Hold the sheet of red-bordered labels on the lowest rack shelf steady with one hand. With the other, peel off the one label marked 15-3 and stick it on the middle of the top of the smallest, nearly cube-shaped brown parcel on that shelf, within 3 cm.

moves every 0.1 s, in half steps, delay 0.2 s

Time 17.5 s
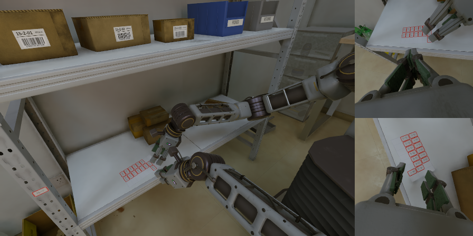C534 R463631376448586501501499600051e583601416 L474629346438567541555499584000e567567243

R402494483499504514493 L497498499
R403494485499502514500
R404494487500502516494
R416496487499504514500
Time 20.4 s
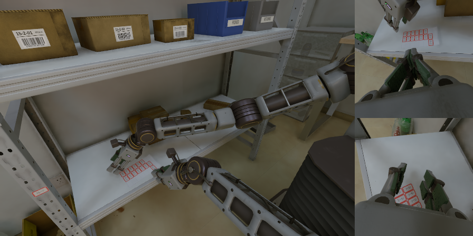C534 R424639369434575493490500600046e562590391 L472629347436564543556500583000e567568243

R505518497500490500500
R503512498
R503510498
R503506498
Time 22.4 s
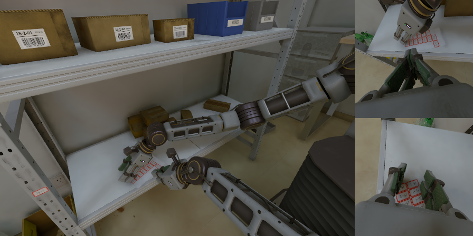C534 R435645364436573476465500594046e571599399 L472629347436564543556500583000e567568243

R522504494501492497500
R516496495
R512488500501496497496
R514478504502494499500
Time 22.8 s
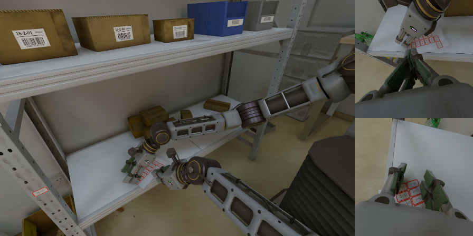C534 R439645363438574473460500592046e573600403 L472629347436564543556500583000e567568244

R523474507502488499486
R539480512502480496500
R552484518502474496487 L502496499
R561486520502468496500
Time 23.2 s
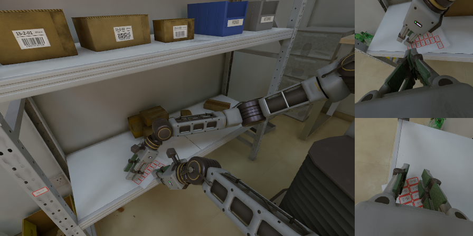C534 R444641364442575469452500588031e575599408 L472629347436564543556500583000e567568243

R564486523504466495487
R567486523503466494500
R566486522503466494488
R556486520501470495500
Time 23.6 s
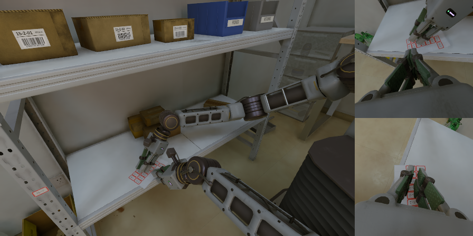C534 R457639369453578458433499574009e582599418 L472629347436564543556500583000e567568244

R546490515502474496500
R534492510502482496500
R523492507501490497500
hold
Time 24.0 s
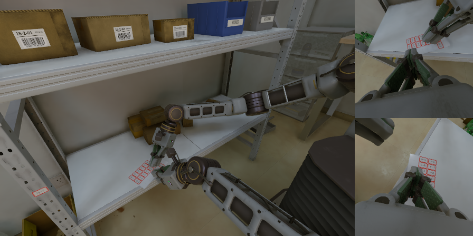C534 R467637373463580452420500561000e586597424 L472629347436564543556500583000e567568244

R504496500500498500500
hold
hold
hold
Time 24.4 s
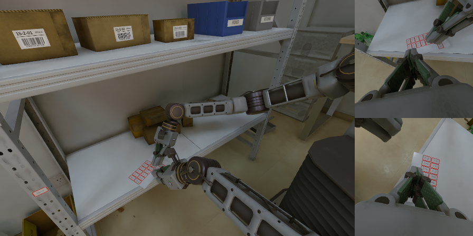C534 R468637373464580451419500559000e587597425 L472629347436564543556500583000e567568244

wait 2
R497506499500498500500 L499500503501500502500
R496518500500496500500 L493506509504502507500
R495526499 L485516518507502512500
R496526500500498500500 L477524528510502517500
R497520499 L473528537513502522500
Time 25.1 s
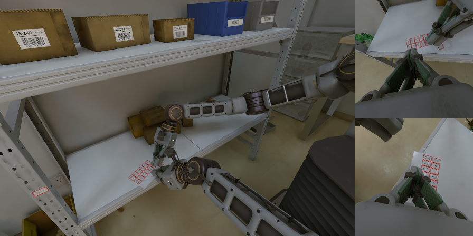C534 R467640373466580450418501558000e586598423 L471631348435561545557500582000e568571246

R500514500 L470530536514502524500
R502510499 L472528535514502524500
R502508499 L476526530512502521500
R502504499 L488522519506502515500
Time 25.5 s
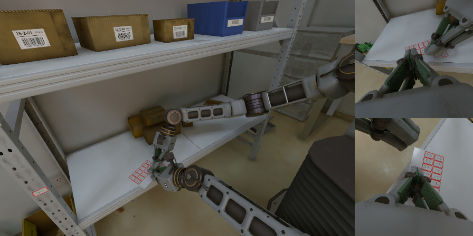C534 R467645374466580450418501557000e585599422 L464637356427547551558502581000e574582259

L495520507
L498516501502500503500
L500514500
L502514499
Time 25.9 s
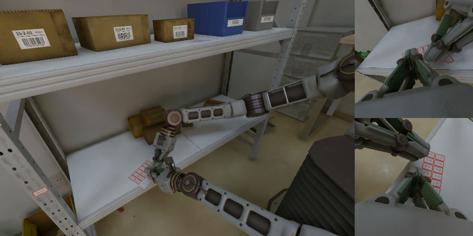C534 R467645373466580450418500557000e585599422 L461643360425538554559504581000e579587269

L503510498
L503502498
hold
L503500498
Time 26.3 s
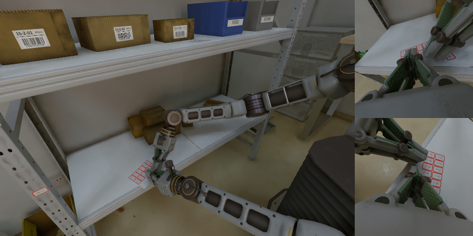C534 R467645373466580450418500557000e585599422 L461646360424537554559503581000e580588273

hold
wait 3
Le499492510
L503502498
Le496490509
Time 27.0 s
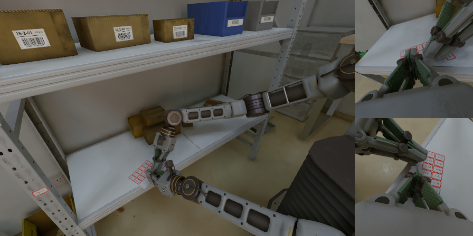C534 R467645373466580450418500557000e585599422 L461646360424537554559503581000e580587273

hold
hold
L503504498
R504502500 L503508498
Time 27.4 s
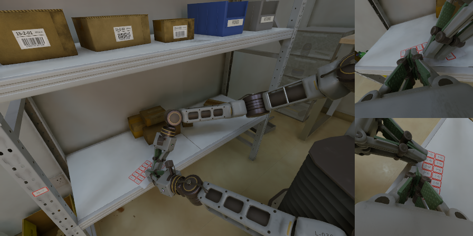C534 R467645373466580450418500557000e585599422 L461646360424537554559504581000e579586272

R506502503
R509502507
R509502511
R510502513502498499500
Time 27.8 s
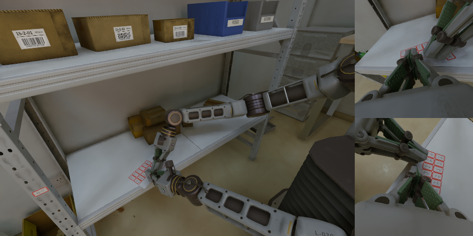C534 R467645374465579450418500557000e586599422 L461646360424537554559504581000e580586273

R511502515
R511502515
R511502515
R511502515
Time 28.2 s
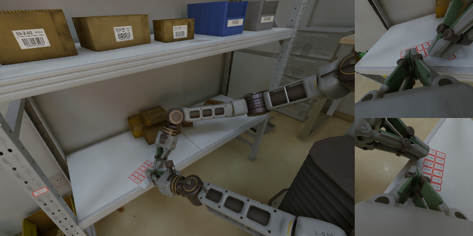C534 R469645376466579450417500556000e588599424 L461646360424537554559504581000e579586273

R511502515
R511502515
R512502512
R512502512
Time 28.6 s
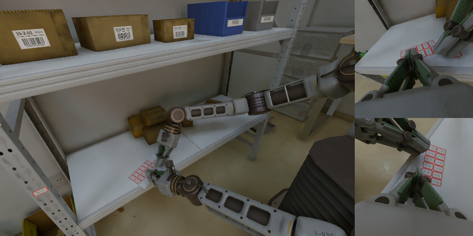C534 R471645379466579450417500556000e589599426 L461646360424537554559504581000e579586273

R510500513
R510498513
R507494508
R504486502502500499528
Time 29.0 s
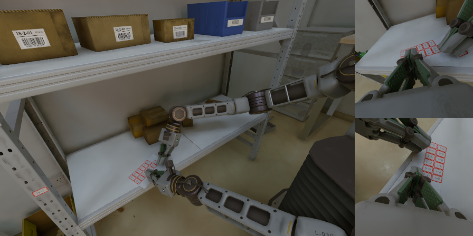C534 R472645381466579450417500556000e591598428 L461646360424537554559504581000e579586273

R504478507
R508474518500500500540
R509478520500500500540
R509482516
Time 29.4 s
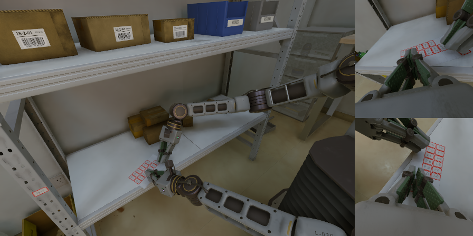C534 R473641384466580450417500556024e592597430 L461646360424537554559504581000e579586273

L503508498
R502496503
hold
hold
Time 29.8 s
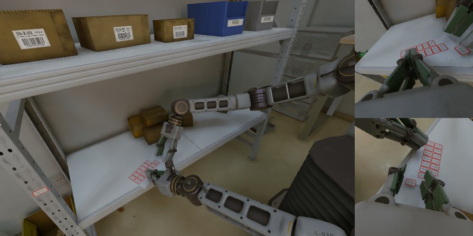C534 R475639386466580450417500556046e593596431 L461646360424537554559504581000e579586273

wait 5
R500498500
hold
R500498500
hold
hold
R500504500500504500500
R500512500500508500500
R502518499500512500500
R502520499500512500500
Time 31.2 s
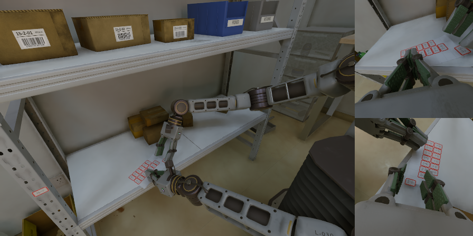C534 R474640386465580451418500558046e594596431 L461646360424537554559504581000e579586273

R501518502500508500500
R500512500
R502506499
hold
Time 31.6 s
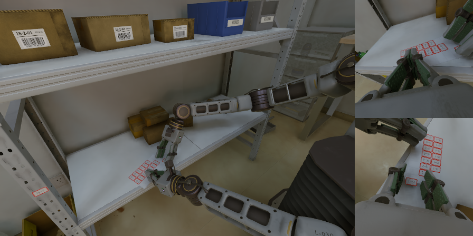C534 R474644386462580453423500563046e595598431 L461646360424537554559504581000e579586273

R502502499500500500483
hold
hold
hold
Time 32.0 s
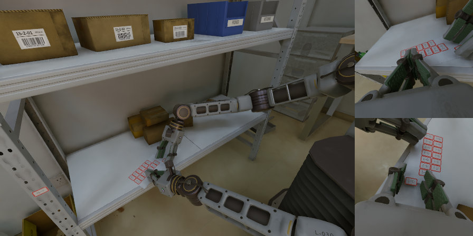C534 R474645386462580453423500564037e595598431 L461646360424537554559504581000e580586273

R502502499
R503492501500500500497
R504482502
R502472503
R502472503
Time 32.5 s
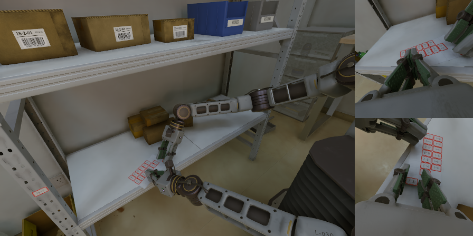C534 R475644386462580453423500564031e596597432 L461646360424537554559504581000e579586273

R501482502
hold
hold
R503492505 L503498498500500500507
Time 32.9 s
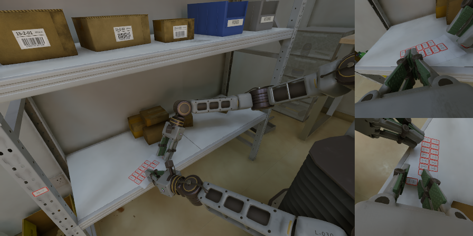C534 R475640387462580453423500564031e596596433 L461646360424537554559504581000e579586273

R507484512 L503488498500500500510
R515470526500502500500 L506474494500500500508
R521458536500504500500 L511460487500500500522
R526454540500506500500 L521462472
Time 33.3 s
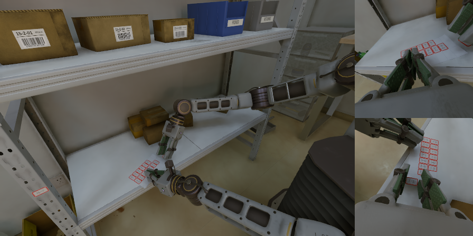C534 R476638389462580453423500564031e598595435 L461645360424537554559504581017e578586269

R528458539500506500500 L527472463
R529460541500506500500 L531478454500500500524
R531464537500504500500 L537476448
R534468534500504500500 L540476442500500500533e499492410
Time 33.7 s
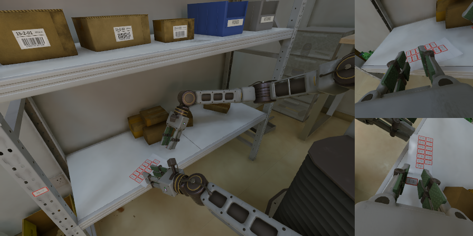C534 R481629398459580455426500567031e604589443 L465638354424537553559504581035e574585250

R534470534500506500500 L538478443e501488418
R537470536500506500500 L537478444500502500511
R538474538500506500500 L530484457
R535478535500506500500 L518488471
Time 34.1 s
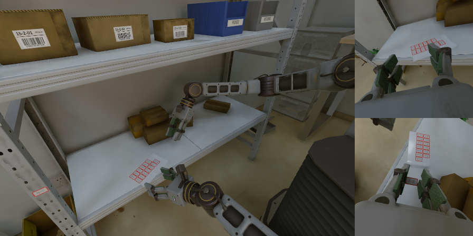C534 R488623406457579457429500570031e613583449 L473634342424537553558504581076e574583231

R530480536 L510492485
R529482538500504500500
R529484541500506500500
R526488548500506500500
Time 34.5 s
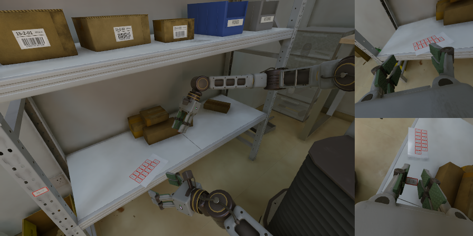C534 R495619414456579458431500573031e621578453 L477632337424538554559504581080e575583226

R523492556500506500500
R524494560499506498500
R523494567500506500500
R523496575500508500500
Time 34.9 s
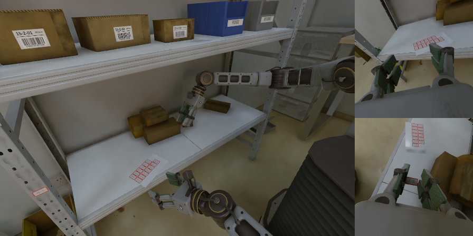C534 R500617425453579460435500576031e628580453 L477632337424537554559504581080e575583226

R522496582500508500500
R523496586500508500500
R525496590500508500500
R524498588500508500500e510498501
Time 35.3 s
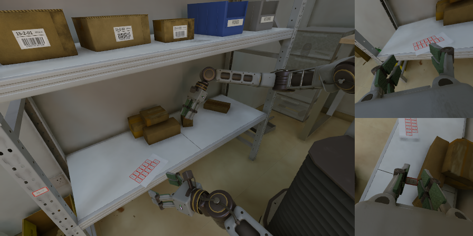C534 R505617442451579462439500579031e633583452 L477632337424537554559504581080e575583226

R520496578502508499500
R519496568502506499500
R514496547500504500500
R510496529500504500500
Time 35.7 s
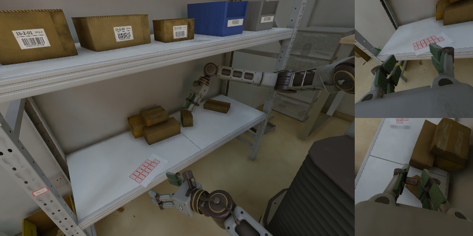C534 R509617460449579465444501583031e635583452 L477632337424537554559504581080e575583226

R505496513
R503496505
hold
hold
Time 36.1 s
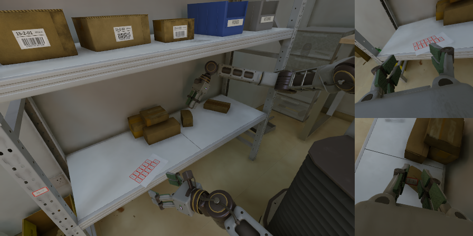C534 R511617466449579466446501584031e635584452 L477632337424537554559504581080e575583226

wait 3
R502494496
hold
hold
R494504501
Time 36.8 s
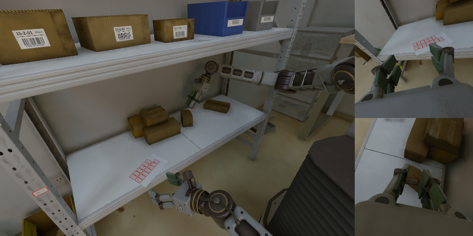C534 R511617466449579466446501584031e635584452 L477632337424537554559504581080e575583226

R485516502
R474530506
R467536508
R475532508
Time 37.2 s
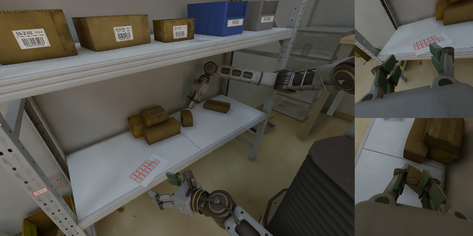C534 R509620467449579466445501584031e632583453 L477632337424538554559504581080e575583226

R488522503e484494500
R496514500 L502496499
R502510499
R502506499
